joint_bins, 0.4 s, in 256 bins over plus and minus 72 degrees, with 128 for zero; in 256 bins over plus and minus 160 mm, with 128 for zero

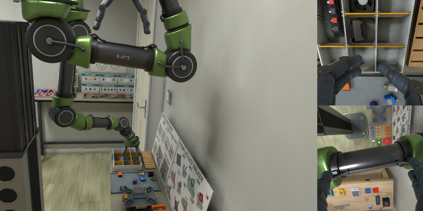R joints -4 76 129 -3 115 2, 274 -203 1619, 0 0 -100, 100 0 0, 126, tips 0 -75 146, 12 74 147, -12 74 147. L joints 30 -16 93 29 -47 131, 375 346 862, -1 1 -100, 100 -9 -2, 27, tips 0 23 145, 12 -21 146, -12 -22 147. Torso joints 829. Base. Camera 235 -981 1625, 20 93 -30, 98 -18 8

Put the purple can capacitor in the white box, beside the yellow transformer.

128 128 128 128 128 128 255 128 128 128 128 128 128 128 128 128 95 125 130 126 130 133 57 128 128 128 128 127 128 128 128 128 128 128 128 128
